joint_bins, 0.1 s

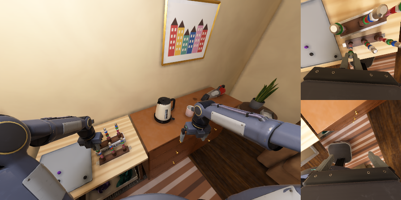R joints 7 4 11 112 -23 67 14, 364 -253 1063, 0 0 -100, 0 -100 0, 110. L joints -15 18 -31 112 -13 48 -1, 393 306 967, -1 -1 -100, 9 -100 1, 14. Torso joints 532. Base. Camera 59 -5 1567, 80 -4 -60, -5 -100 0

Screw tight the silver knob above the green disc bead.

128 128 128 128 128 128 128 255 135 126 136 129 125 127 90 0 128 128 128 128
